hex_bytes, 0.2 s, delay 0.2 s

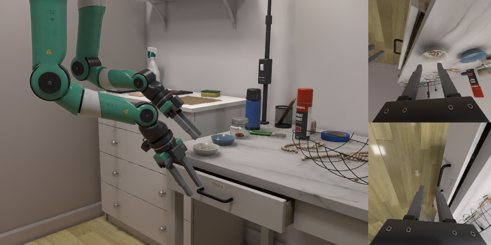R 26 378 969, 52 85 10, 64 -46 62, 28. L 40 279 1175, 70 69 -18, 24 0 97, 40. Base. Camera 1030, 0 20 98, 100 0 0

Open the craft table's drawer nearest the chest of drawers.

813856857800800800A65800800800800800800809800800800
